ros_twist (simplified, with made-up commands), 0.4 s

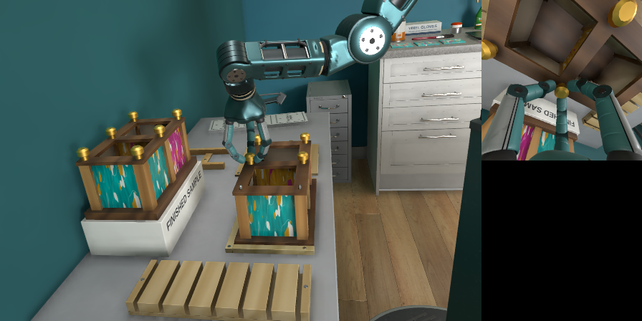R 244 431 157, 0 0 -100, -86 50 0, 23, tips 0 -20 152, 16 9 152, -17 10 152. Base. Camera -560 735 525, 86 -30 -40, -37 -92 -11

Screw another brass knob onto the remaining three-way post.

twist: {linear: {x: 0.000, y: 0.001, z: -0.001}, angular: {x: 0.01, y: 0.00, z: 2.01}}
gripper: {position: 0.026}
thumb: {thumb_x: 0.000, thumb_y: -0.004, thumb_z: 0.001}
index: {index_x: 0.004, index_y: 0.005, index_z: 0.000}
middle: {middle_x: -0.002, middle_y: 0.004, middle_z: 0.001}
cmd_vel: {linear: {x: 0.000, y: 0.000}, angular: {z: 0.000}}
